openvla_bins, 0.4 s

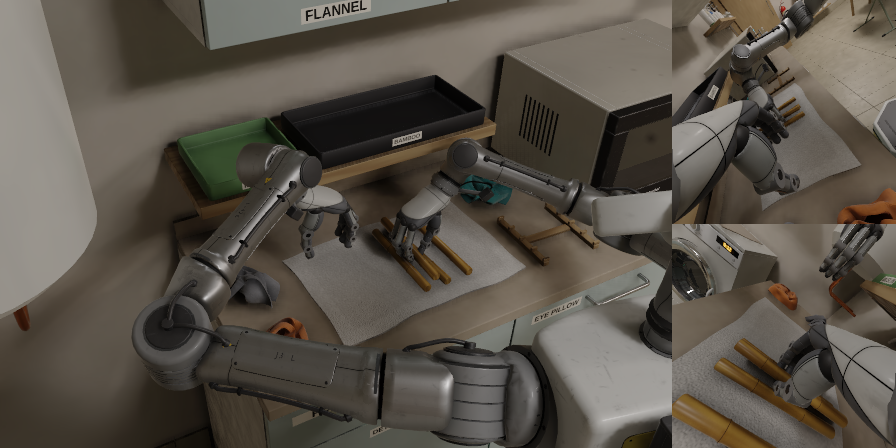R 173 61 1499, -7 82 57, -85 25 -46, 15, tips 17 38 133, 25 69 135, 6 68 136, -11 68 132. L -14 41 1289, 1 80 61, -85 33 -42, 60, tips 12 -13 134, 25 -89 135, 6 -89 135, -11 -89 131. Base. Camera 996, -1 -80 -61

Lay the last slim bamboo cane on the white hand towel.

128 128 128 128 128 128 38 130 116 132 129 139 131 129 133 129 128 133 129 128 128 128 128 128 128 147 128 128 128 128 128 128 128 128 128 128 128 128 128 128 128
